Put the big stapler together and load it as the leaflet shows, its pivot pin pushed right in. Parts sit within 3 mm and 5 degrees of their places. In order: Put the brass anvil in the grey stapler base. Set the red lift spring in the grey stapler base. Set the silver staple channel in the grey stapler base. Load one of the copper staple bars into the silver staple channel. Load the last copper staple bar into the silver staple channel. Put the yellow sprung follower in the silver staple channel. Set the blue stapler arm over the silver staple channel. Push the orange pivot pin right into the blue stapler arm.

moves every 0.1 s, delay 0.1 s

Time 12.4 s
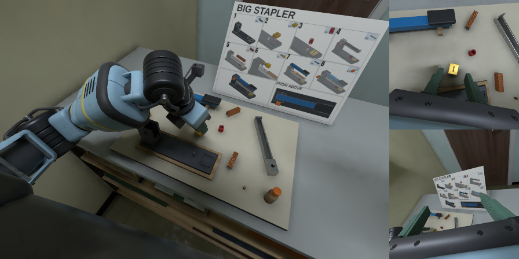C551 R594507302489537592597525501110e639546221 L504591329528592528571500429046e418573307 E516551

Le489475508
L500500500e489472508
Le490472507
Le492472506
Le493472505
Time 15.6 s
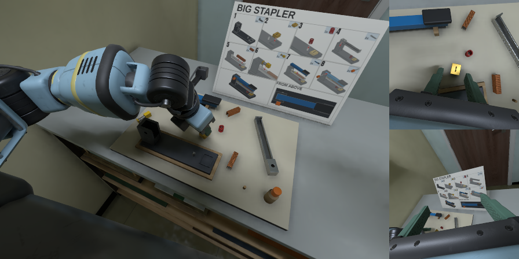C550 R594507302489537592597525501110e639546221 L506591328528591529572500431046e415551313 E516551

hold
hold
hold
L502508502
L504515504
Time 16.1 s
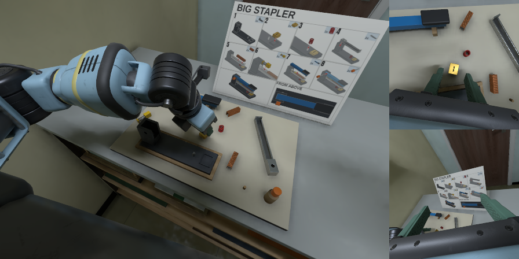C550 R594507302489537592597525501110e639546221 L507592328528591529572500430046e415551314 E516551

L505517505500501500500e504505500
L505516505
L504512504
L503509502
L502505501
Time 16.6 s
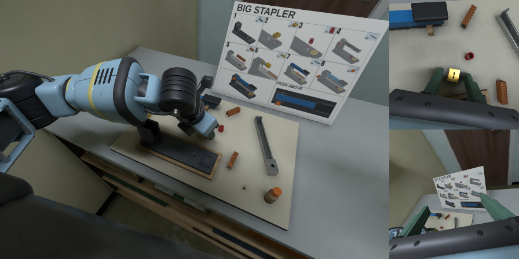C551 R594507302489538592597525501110e639546221 L510600330528591529571500430046e417554313 E516551

hold
hold
L500500500500500501469
hold
hold
hold
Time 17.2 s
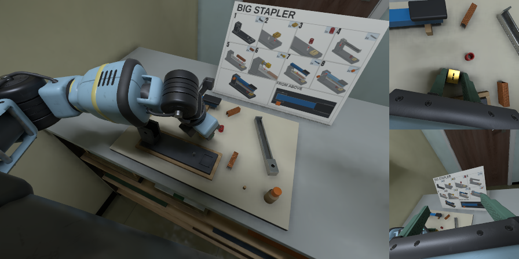C551 R594507302489537592597525501110e639546221 L510601330528592529571500430024e418554313 E516551

hold
hold
L500487497500499500500
L499476492500497500500
L500478476500490500500
L500487461500482500500
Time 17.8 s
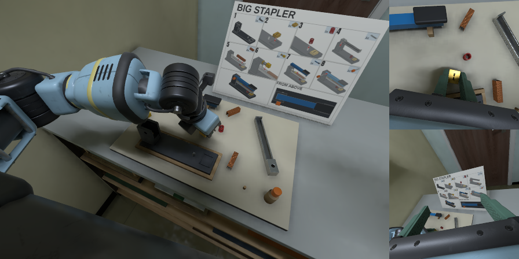C551 R594507302489537592597525501110e639546221 L509594327527592530574500433023e419552314 E516551

L500494458500480500500e523500504
L500499462500482500500e523500504
L499504471500488500500
L499507480499493500500
L500505490
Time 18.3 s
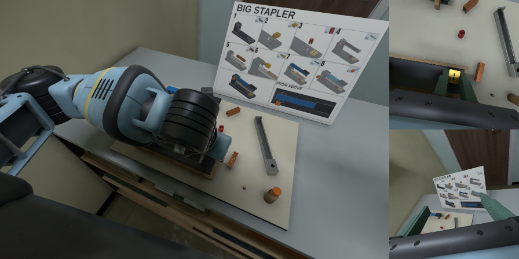C550 R594507302489538592597525501110e639546221 L509593308517591537590500457023e430553316 E516551

hold
hold
hold
L500502501
L500504500
L500506500
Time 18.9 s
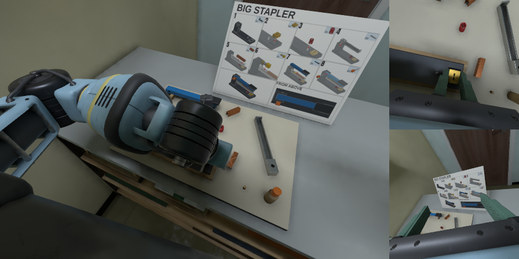C551 R594507302489537592597525501110e639546221 L510594307516592536591500459023e430554316 E516551

L501506500
L500506500
L500504500
hold
hold
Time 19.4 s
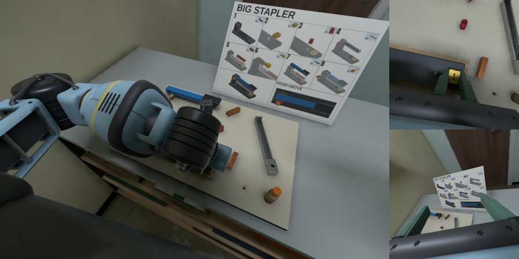C550 R594507302489537592597525501110e639546221 L510597307516592536591500459023e430556315 E516551

L500500500500500500513
hold
hold
hold
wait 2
L501491502
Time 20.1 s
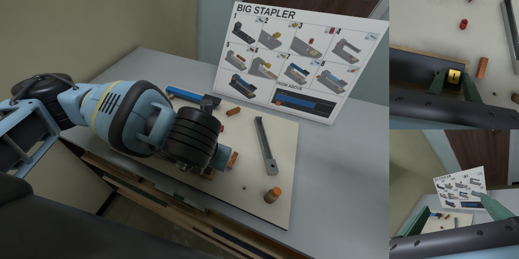C551 R594507302489537592597525501110e639546221 L510597306516592536591500459036e430556315 E516551

L502482506
L508482517501499500500
L513487529501498499500
L516493534501497499500
L516498535501496500504
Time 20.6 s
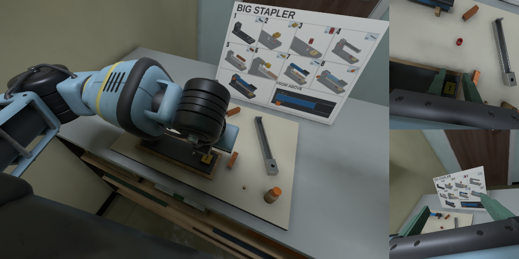C551 R594507302489538592597525501110e639546221 L515590318516591538592500461036e432551316 E516551

L514500531501497500500
L511501525501498499500
L509502519
L506504513501499500500
L503503507
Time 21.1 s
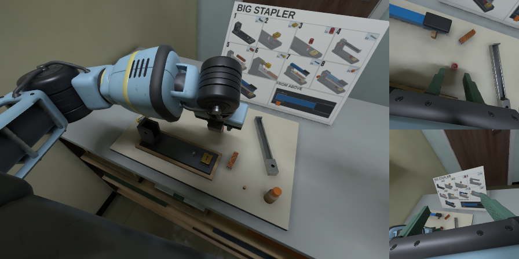C551 R594507302489537592597525501110e639546221 L520591330515591539594500465040e436551316 E516551

hold
hold
hold
L500500500
L500501501e501498500
L501507503
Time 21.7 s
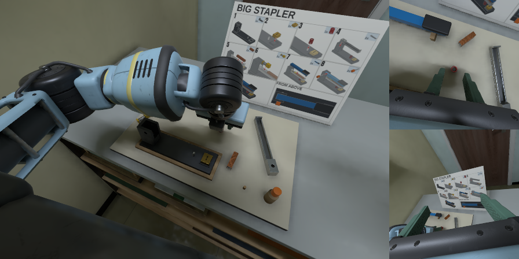C551 R594507302489538592597525501110e639546221 L521591331514591540594500465040e437551316 E516551

L502514506
L503517507
L503516506
L502513505
L502509504
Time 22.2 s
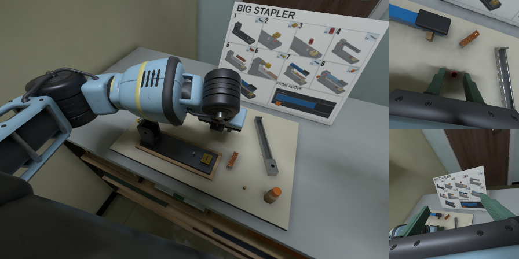C551 R594508302489538592597525501110e639546221 L522599334514591540594500465040e437555316 E516551

L501505502
hold
hold
L500500500500500500469
hold
hold
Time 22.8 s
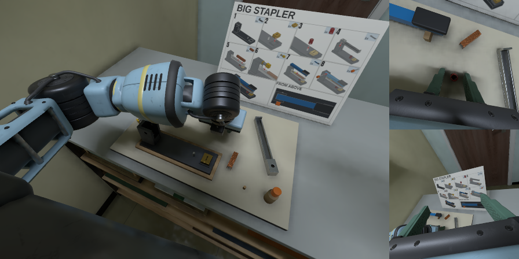C551 R594507302489537592597525501110e639546221 L522600335514591540594500465031e437555316 E516551

hold
hold
hold
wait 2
L499488499
L497477497500502500500
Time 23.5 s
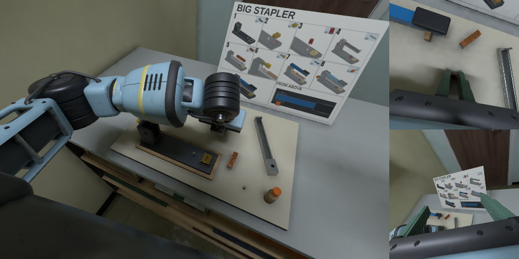C551 R594508302489538592597525501110e639546221 L522598335515591540594500465017e437554316 E516551

L490475488500512500500
L483480479500522500500e468487501
L479488475500528500500
L479494475499531500500
L481499476499532500500
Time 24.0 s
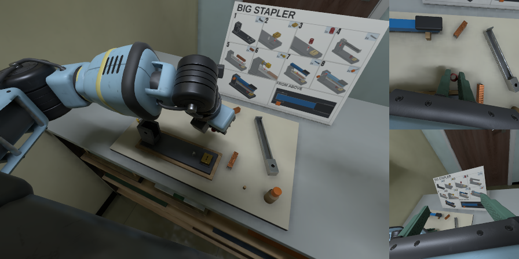C550 R594507302489537592597525501110e639546221 L513589324529591531572500431017e421549315 E516551

L481500477499531500500
L480501476500529500500
L481502476500527500500
L485505480500519501500
L489506486500511501500
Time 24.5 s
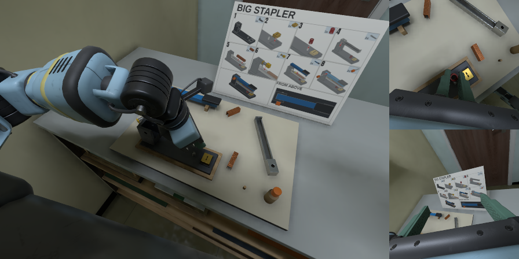C550 R594507302489537592597525501110e639546221 L504590312540591512530500404017e405550310 E516551

L494504493499505500500
hold
hold
hold
L500501500501500500500
L500504500
